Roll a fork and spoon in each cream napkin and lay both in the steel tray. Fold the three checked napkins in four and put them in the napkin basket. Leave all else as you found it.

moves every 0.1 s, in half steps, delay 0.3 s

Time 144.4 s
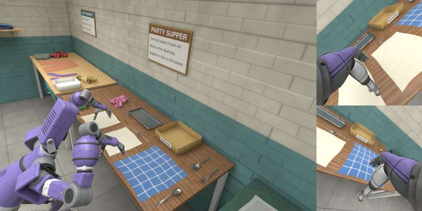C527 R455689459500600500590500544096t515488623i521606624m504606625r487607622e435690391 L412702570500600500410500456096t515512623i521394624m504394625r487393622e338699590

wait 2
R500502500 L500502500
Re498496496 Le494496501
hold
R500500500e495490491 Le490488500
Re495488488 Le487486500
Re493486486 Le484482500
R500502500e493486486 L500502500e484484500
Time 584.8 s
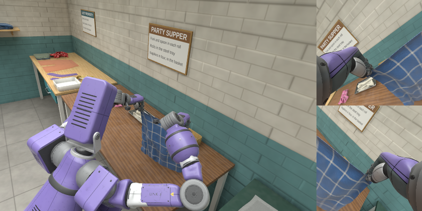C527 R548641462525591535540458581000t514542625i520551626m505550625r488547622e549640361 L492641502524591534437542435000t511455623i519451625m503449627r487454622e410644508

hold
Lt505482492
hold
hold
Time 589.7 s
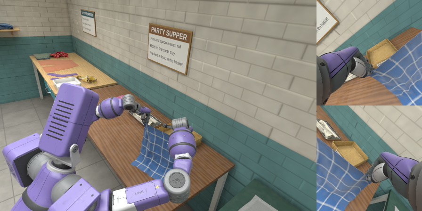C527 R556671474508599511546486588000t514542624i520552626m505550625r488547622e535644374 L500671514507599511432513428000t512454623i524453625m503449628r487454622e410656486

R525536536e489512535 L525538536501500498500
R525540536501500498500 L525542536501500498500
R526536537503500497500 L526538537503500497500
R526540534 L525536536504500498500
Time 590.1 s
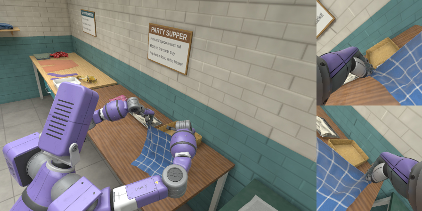C527 R561679481508599511546486588000t514542624i520552626m505550625r488547622e533647382 L506679521507599511432513428000t512454623i524453625m503449628r487454622e415658484

R526540534503500497500 L525538536504500498500
R523536532 L523536532
R520528526 L520530526503500497500
R515522520503500500500 L514522521
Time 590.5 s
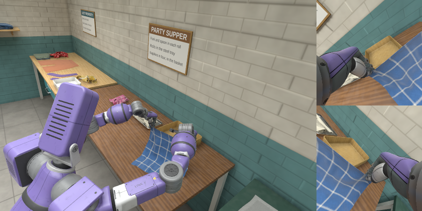C527 R567687489509599513545485588000t514542624i520552626m505550625r488547622e530652391 L511687529509599513432515429000t512454623i524453625m503449628r487454622e421661481

R510516513 L509516515
R505508507501502498500 L505508507
hold
R500500500
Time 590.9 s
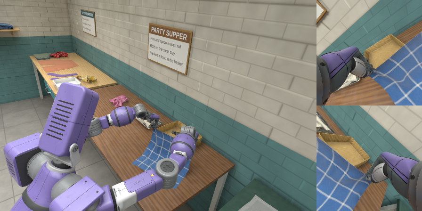C527 R570692494509599514545483588000t514542624i520552626m505550625r488547622e527655397 L514692533510599513432516429000t512454623i524453625m503449628r487454622e426662478

hold
hold
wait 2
R502498501
hold
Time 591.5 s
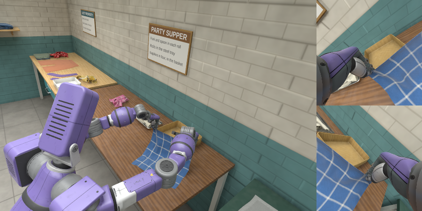C527 R570693494510599514546483587000t514542624i520552626m505550625r488547622e527655397 L515692534510599514432517429000t512454623i524453625m503449628r487454622e426662478

hold
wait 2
R499504489501498498500 L498502493503500500500
R495508478505498497500 L495506481505500497500
R491512467507500495500 L490512468507498495500
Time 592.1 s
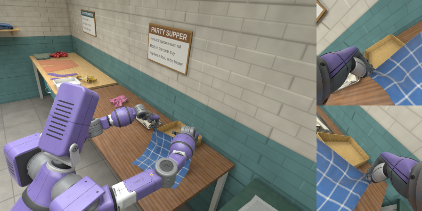C527 R570692494510599514546483587000t514542624i520552626m505550625r488547622e526655398 L515692534510599514432517429000t512454623i524453625m503449628r487454622e426662478

R486516460508500494500e534502430 L484516459509498495500
R481518456511498493500 L480516455511500493500e443532523
R478518451511498493500 L475518454509500492500e447526521
R475516451509498495500 L473518454508500494500
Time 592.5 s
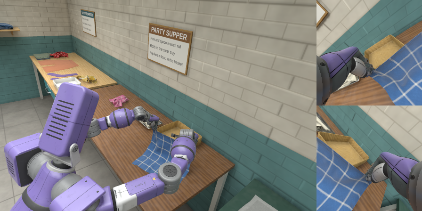C527 R569694490513598518545479587000t514542624i520551626m505550625r488547622e533656386 L513694529512598518433521429000t512454623i524453625m503449627r487454622e419667482

R471520453509498495500 L471520453508500494500
R471520456509500495500 L470518455509500495500
R471520456508500494500 L470518455509498495500
R473522457507498495500 L470520458508498494500
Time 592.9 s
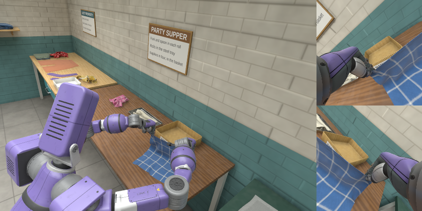C527 R565697480518595525542470586000t514542624i520551626m505550625r488547622e537658371 L508698520517595525435530431000t512454623i524453625m503449627r487454622e408673486

R473524457509498495500 L472526459508500494500
R476528460509500495500 L473528460508500496500e469524500
R476530463509500495500 L475530461508500496500e476522498
R476536463507498495500 L476534463507498495500e474526497
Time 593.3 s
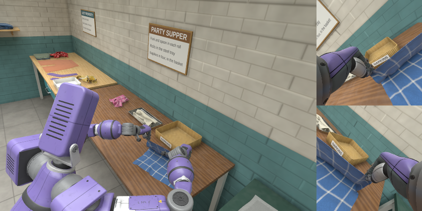C527 R559702472522593531540463584000t514542624i520551626m505550625r488547622e539662359 L502701511522592532437538432000t512454623i524453625m503449627r487454622e400679486

R478536464508498494500 L476538463508500494500e477530494
R479538465508500494500 L478538464509500495500e479530494
R481538466508500496500 L478538467508498496500e484530492
R483540468508498496500 L479538465507498495500e485532490
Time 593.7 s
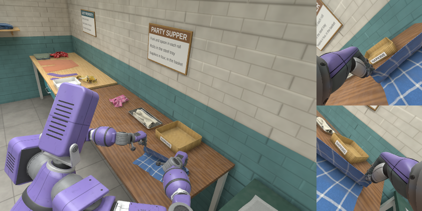C527 R554708464525590537538456581000t514542624i520551626m505550625r488547622e538667350 L497708503525589537439544434000t512454623i524453625m503450627r487454622e395685486

R484538469507498495500 L480540468507500495500e483530489
R483542470507498495500 L480542468508500496500e485530487
R483542473507498495500 L482542472508498496500e487530487
R485542475507500495500 L485540475505498497500
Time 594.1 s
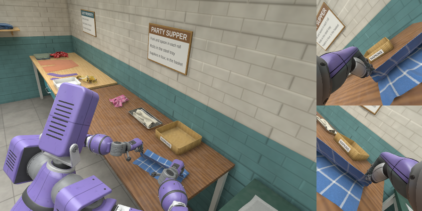C527 R550716457528586542535450579000t514542625i520551626m505550625r488547622e537672343 L493716495529586542441551437000t512455623i524453625m503450627r487454622e392691484

R488534480505500497500 L488536480505500497500
R491526485504500498500 L490528487
R493520489 L492522491503500500500
R497512495501500498500 L495512496
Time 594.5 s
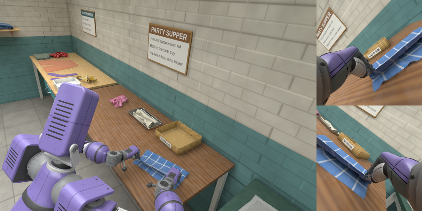C527 R546724452531583546533445576000t514542625i520551626m505550625r488547622e535677339 L489724490531583547443555439000t512455623i524453625m503450627r487454622e390697481

L498504499
L500500500500500500500
hold
Lr500499500
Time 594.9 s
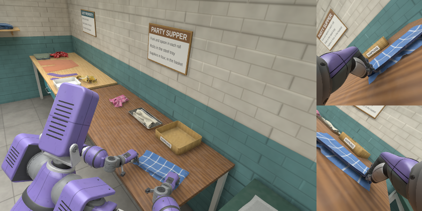C527 R545728450532582548533443576000t514542625i520551626m505550625r488547622e534678338 L488728488531582548444557440000t512455623i524453625m503450627r487454622e389699480

Rt503515494i500491496m500499499r499504500 L498502499t504490496i496505498m501505496r500495500
R498500499502500501500t502500498i501503499m499507500r500508500 Lt503504500i497494500m501493499r500488500
Rt501490500i500511500m499512501r500517502 L498502499t503514501i499486501m501488500r500485500
Rt501487500i500514500m500513501r500512500 Lt503517502i499484501m501490500
R498500499i500509500r500507499 L498500499t503515502i499487500m501493499r500494500
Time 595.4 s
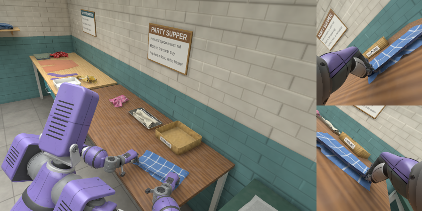C527 R545728450532582548533443575000t514542624i521553626m504552624r487551622e534678338 L488728488531582548444557440000t512454622i522451625m503447627r487448622e389699480

Rt500496500i500503500m500503500r500502499 L498500499t501505501i499495500
Ri500499500 L497500497i500500499m500499499
R500500497m500499500 Lt500498500i500502500
hold
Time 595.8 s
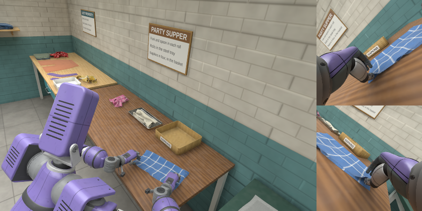C527 R545728450532582548533443575020t515530624i521564626m504564625r487563621e534678338 L488728488531582548444557440021t515472624i521435625m504436626r487437622e388699480

R500500497
L500500497
hold
L500500500
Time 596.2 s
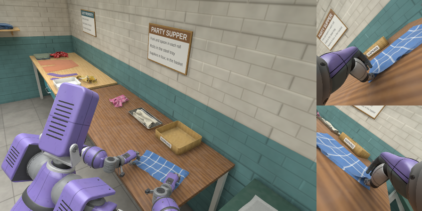C527 R545728449531582548533443575018t515530624i521563626m504563625r487564622e534678337 L487728488531582548444557440018t515470624i521437625m504436625r487437622e388699480

hold
R498500499 L500500500498500499500
R494500492 L494498492
R490498484499502502500 L487498484
R486496476496502502500 L482496478499502502500e493496502
R483494470495500503500 L480492474495502503500
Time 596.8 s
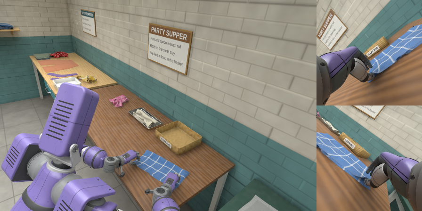C527 R544728449531582548533443575018t515530624i521563626m504563625r487564622e534678337 L487728487532582548444557440018t515470624i521437625m504436625r487437622e388700480

R484482472489500507500 L481480476489500507500
R489468476484500510500 L482466480484498510500
R496456486480500512500 L490458490481500513500
R500454497479500514500 L497456497479500514500
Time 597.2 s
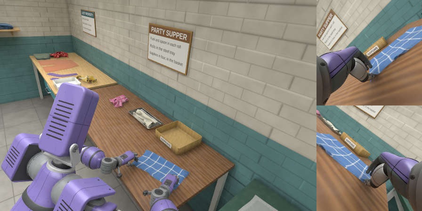C527 R541727444530584546535446577018t515530624i521563626m504563625r487564622e534675332 L483727482531584545443554439018t515470624i521437625m504436625r487437622e386699480

R503454505479500514500 L502454507477500515500e518460520
R508454509477500515500e511468522 L505452512477500515500e519456518
R511458512480500515500 L507456516480500515500e519462515
R513464513483500512500 L506464518483500512500e515470510
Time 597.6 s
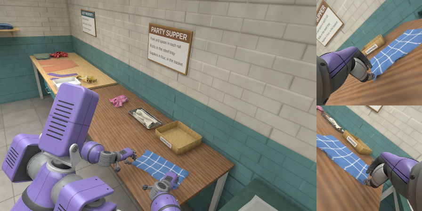C527 R540718441523592533539460583018t515530624i521563626m504563625r487564622e535669332 L481719480523592533439540432018t515470624i521437625m504436625r487436622e389693483

R511472512487500510500 L507472516486500507500e515476507
R510478510489500507500 L507478514491500505500
R505490507
L502496501
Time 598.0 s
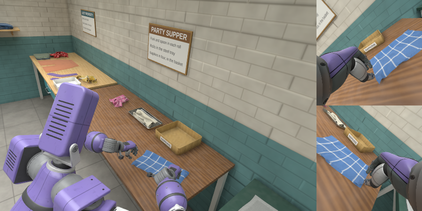C527 R542710443514597520542476588018t515530624i521563626m504563625r487564622e536664337 L482710483514597520435524428018t515470624i521437625m504436625r487436622e392686486

L500500500500500500500
hold
hold
hold
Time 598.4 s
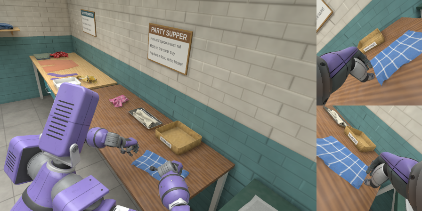C527 R543708444512598517542480588018t515530624i521563626m504563625r487564622e537663339 L483708484512598517435521427018t515470624i521437625m504436625r487436622e393685486

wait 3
B501501499
B501503496
B502506492
R497500500 B502510487
B504514482
B505518478
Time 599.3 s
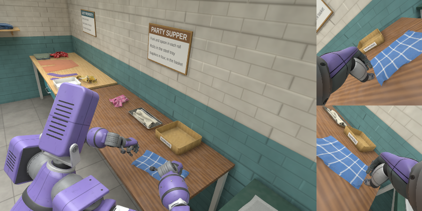C527 R544708444512598517543479588018t515530624i521563626m504563625r487564622e536663339 L483708484512598517434521427018t515470624i521437625m504436625r487436622e393685487

B506521475
B506524471
R500500500 B507526467
B508529463
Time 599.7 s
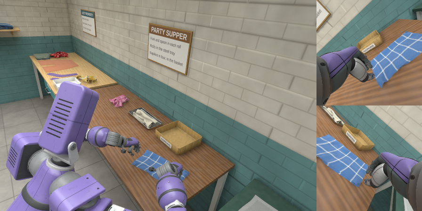C527 R543708441513598516548479585018t515530624i521563626m504563625r487564622e529663337 L486708485513598516431521431018t515470624i521437625m504436625r487436622e396685494

B509531461
B509533458
B510534456
B510536454
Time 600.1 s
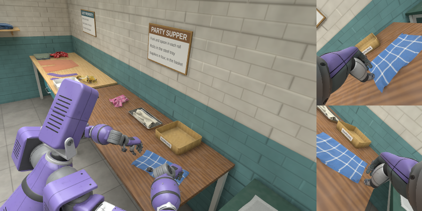C527 R543708437514598515556479580018t515530624i521563626m504563625r487564622e518663334 L490708486515598515424521438018t515470624i521437625m504436625r487436622e402685504

B511538452
B512540450
B512540450
B511540450
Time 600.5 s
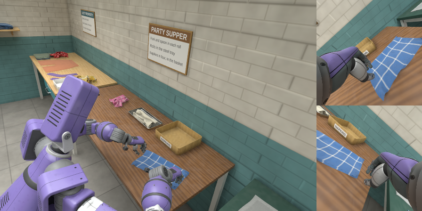C527 R542708431516598513566479572018t515530624i521563626m504563625r487564622e503663333 L495708487517598513417521449018t515470624i521437625m504436625r487436622e411685517

B512540448
B512540449
B512539450
B511538452
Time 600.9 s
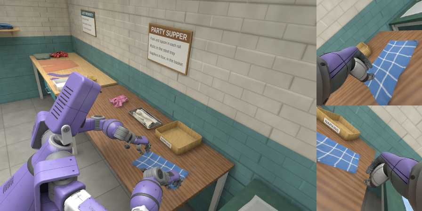C527 R539708426518598510576479562018t515530624i521563626m504563625r487564622e487663333 L502708488518598510410521461018t515470624i521437625m504436625r487436622e423685529

B511537453
B510535456
B509533459
B508531461
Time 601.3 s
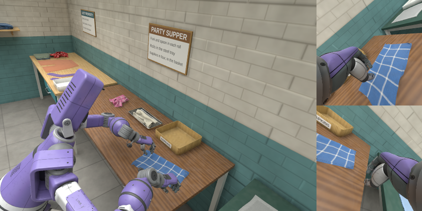C527 R536708420519598508584479550018t515530624i521563626m504563625r487564622e471663337 L508708487520598508405521475018t515470624i521437625m504436625r487436622e436685539

B508528464
B507526467
B506523470
B505520474
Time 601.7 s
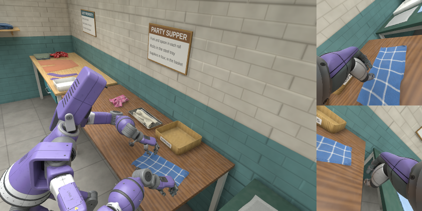C527 R533708416520598505589479540018t515530624i521563626m504563625r487564622e459663341 L513708486520598505403521486018t515470624i521437625m504436625r487436622e447685546

B505517478
B504514483
B503510488
B501507492
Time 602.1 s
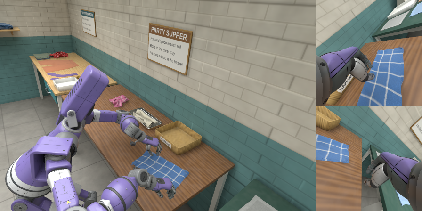C527 R531708413521598504592479532018t515530624i521563626m504563625r487564622e451663344 L517708484521598503402521495018t515470624i521437625m504436625r487436622e456685550

hold
hold
hold
hold
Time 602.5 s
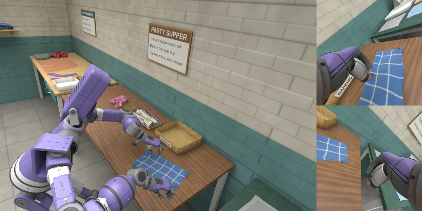C527 R530708412521598503593479529018t515530624i521563626m504563625r487564622e448663346 L518708484521598503402521498018t515470624i521437625m504436625r487436622e458685551

hold
R497500510502504501500t500498500i500502500m500502500r500502500 L506500505499504502500t500502500i500498500m500499500r500498500
R495500522502506501500t500493500i500508500m500508500r500508500 L512500507499508502500t500507500i500493500m500493500r500492500
R492500535502510504500t500487500i500513500m500513500r500511500 L521500512497510503500t500512500i500488500m500488500r500487500
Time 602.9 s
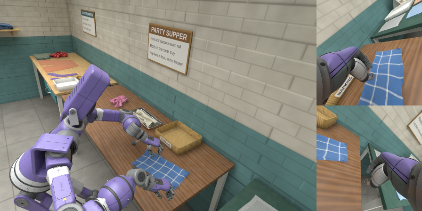C527 R530708412521598503593479529018t515530624i521563626m504563625r487564622e448663345 L518708484521598503402521498018t515470624i521437625m504436625r487436622e458685551

R490502544502514504500t500484500i500516500m500515500r500512500 L525502513497514503500t500516500i500484500m500485500r500486500
R488502550503516505500m500511500r500512500 L529502516498516506500i500488500m500488500r500489500
R487504554503516505500m500506500 L529504516498518506500t500507500
R488506555503516505500 L529504516496518505500
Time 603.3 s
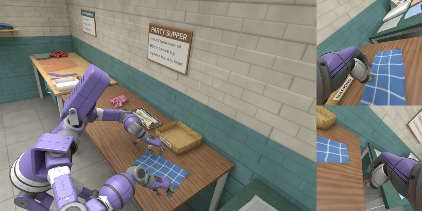C527 R528708417519598503595481523038t515521624i521574626m504574625r487573622e453664349 L521708485519598500402519503037t515479625i521427626m504427625r487426622e457684554

R488506555503516505500 L526506516496518505500
R488506555503518505500e546504545 L524508515496518505500
R488508555503518505500e546504551 L523508513496518505500
R490510554503516505500e542506550 L520508511498518506500
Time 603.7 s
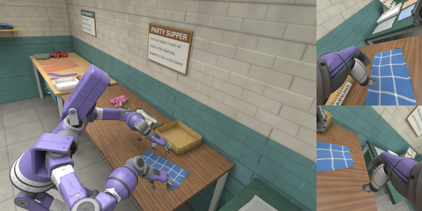C527 R526709429516599504598484511055t515512624i521582626m504582625r487583622e462667356 L527709488515599496402515516055t515488625i521418626m504418625r487418622e455683556

R491510555503516505500 L515510510498518506500
R491508555503518505500 L514510509498520506500
R490510556503520505500 L511512509498520506500
R490512559503522503500 L509510508499520504500
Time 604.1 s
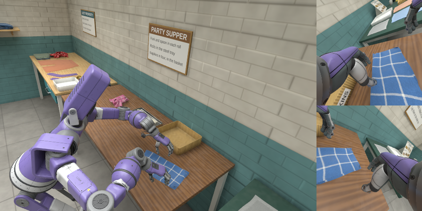C527 R523711440512599505599488499056t515512624i521582626m504582625r487583622e471668367 L531711491510599493405512529055t515488625i521418626m504418625r487418622e455682557

R492514561503522503500 L506512508499520504500
R489516564503522503500e532512578 L506516508499522504500
R489516564503524503500e528510577 L506518508499522504500
R490520559503524503500 L505522507499522504500
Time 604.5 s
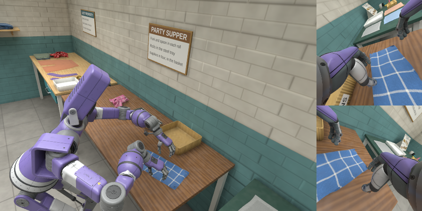C527 R521713452510599505598491483056t515512624i521582626m504582625r487583622e479672381 L533713492505599491410508542055t515488625i521418626m504418625r487418622e455681557

R493524553505524504500 L505522504498520506500
R496528543505522504500 L503526503498520506500
R497528532504520501500 L502528501499520504500
R499532520503516500500 L500534500500516503500
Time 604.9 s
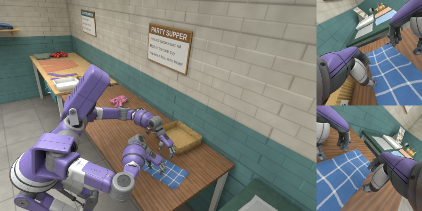C527 R519717465509599506594494467056t515512624i521582626m504582625r487583622e484675397 L534717494500599490417506556055t515488625i521418626m504418625r487418622e456682556

R499536514502512501500 L501536498502512501500e505506491
R501530506500508500500 L501532496500508500500
R499524502500504500500 L501522496500504500500
L500514497
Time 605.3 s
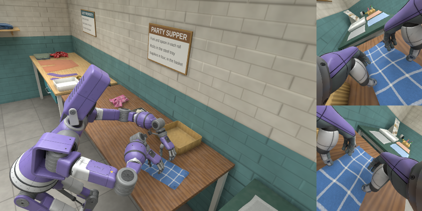C527 R519724471508599508589496454056t515512624i521582626m504582625r487583622e484680405 L534724494495599489425504566055t515488625i521418626m504418625r487418622e457684554

R500504500
hold
hold
R500504500 L500504500
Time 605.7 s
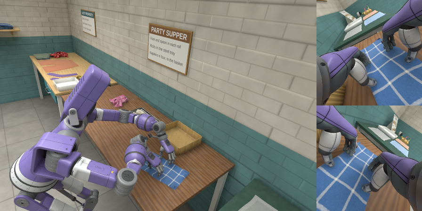C527 R519728472508599508587497451056t515512624i521582626m504582625r487583622e483682406 L535728493495599490427503568055t515488625i521418626m504418625r487418622e457685553

R500508500 L500506500
R500510500 L500510500
R500508500 L500508500
R500508500e500498500 L500508500r500499500
R501510498e500498500 L500508500
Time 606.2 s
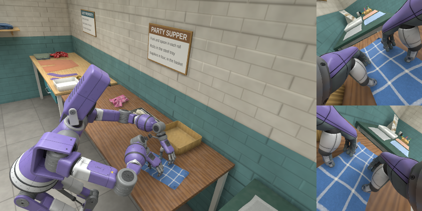C527 R519729472508599508587497451056t515512624i521582626m504582625r487583622e483682406 L535729493495599490427503568055t515488625i521418626m504418625r487418622e457686553

L500508500
L500506500
hold
hold
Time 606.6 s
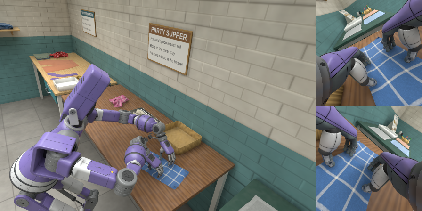C527 R519731472508599508587497451056t515512624i521582626m504582625r487583622e483682405 L534730493495599490427504568056t515488625i521418626m504418625r487417622e456687553

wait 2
R500504500 L500502500
R500506500 L500506500
R499508502 L498508499
R502510501 L498510499
hold
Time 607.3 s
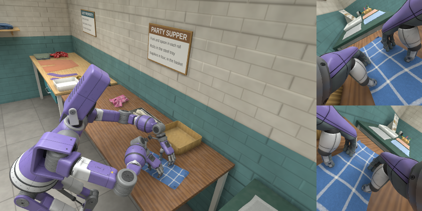C527 R519731472508599508587497451056t515511624i521582626m504582625r487583622e483682405 L535731493495599490427503568056t515489625i521418626m504418625r487417622e456687552

R500510500 L500510500
hold
hold
Rt500504501i500497500m500497500r500497500 Lt501497500i500503500m500503500r500503500
Rt500506501i500495500m500495500r500495500 Lt500495500i500505500m500505500r500505500
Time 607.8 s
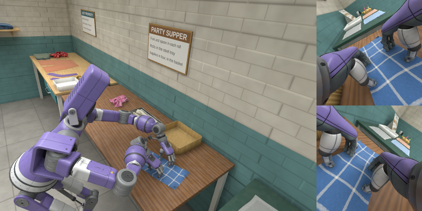C527 R519731472508599508587497451056t515512624i521582626m504582625r487583622e483683405 L535731493495599490427503568056t515489624i521418626m504418625r487417622e457687552

Ri500495500r500495500 Li500505500m500505500r500505500
Ri500495500m500495500r500495500 Li500505500m500505500r500505500
R501508498i500494500m500495500r500495500 Lt500495500i500505500m500505500r500505500
Ri500494500m500495500r500495500 L501510498i500506500m500505500r500506500
Rt501505500i500494500m500495500r500495500 Li500506500m500505500r500506500
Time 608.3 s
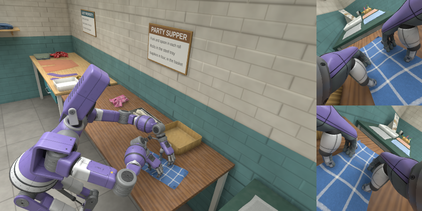C527 R519731472508599508587497452049t514514625i521577626m504578625r487578622e483683405 L534731493495599490427503568050t515488624i521423626m504422625r487422622e457687552

R503510500t500505499i500494500m500495500r500495500 Lt500494500i500506500m500505500r500506500
Rt500506499i500494500m500495500r500495500 Li500506500m500505500r500506500
Rt500506500i500494500m500495500r500495500 Lt500494500i500506500m500505500r500506500
R501508498t500506500i500494500m500495500r500495500 Lt500494500i500506500m500505500r500506500
